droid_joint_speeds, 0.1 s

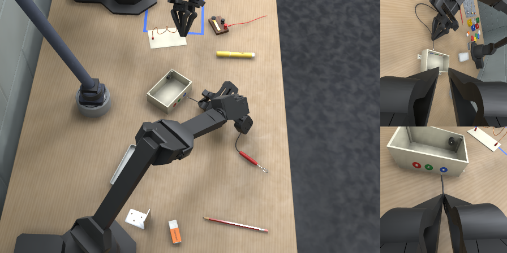R joints 46 43 74 47 69 52, 323 3 870, -47 50 -73, 51 83 24, 2. L joints 39 -12 129 57 46 157, 256 151 1018, -4 -76 -65, -43 -58 69, 14. Camera 265 -842 2128, 2 52 -85, 100 3 4

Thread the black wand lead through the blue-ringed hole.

[0.01, -0.06, 0.08, 0.02, -0.10, 0.02, 0.98, 0.00, 0.00, 0.00, 0.00, 0.00, 0.00, 0.78]
